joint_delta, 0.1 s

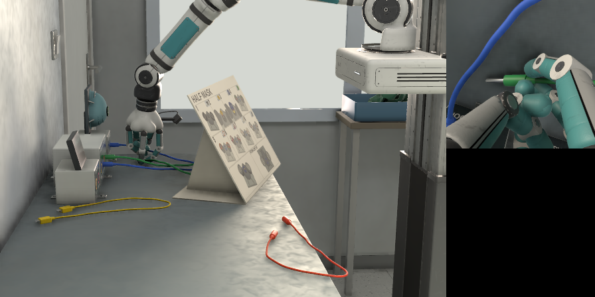R joints 21 70 67 -9 34 -69, 692 -270 18, 11 -14 -98, 59 81 -5, 25, tips 0 31 90, 19 -7 147, 12 17 147, 8 -5 125, 18 3 106. Torso joints 850. Base. Camera 616 1827 515, -8 -97 -22, -100 8 1

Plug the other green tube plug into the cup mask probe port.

R500500500500500500499t500496509i494502500m497494499r502491490l503505489 B500500500
